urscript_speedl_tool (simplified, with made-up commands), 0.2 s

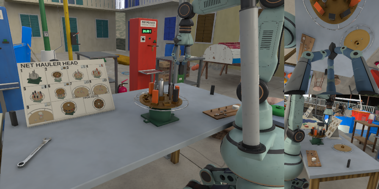R 216 135 972, 0 100 1, -38 -1 93, 17, tips 0 -12 143, 18 7 145, -17 6 145. Base. Camera 403, 1 31 95, 100 -2 0

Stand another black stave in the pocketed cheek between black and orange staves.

speedl(in_tool([0.161, -0.147, -0.063, -0.04, 0.02, 0.11]), a=5)
rq_move(251)
set_thumb([0.000, 0.000, 0.000])
set_index([0.000, 0.000, 0.000])
set_middle([0.000, 0.000, 0.000])
set_base([0.000, 0.000, 0.00])
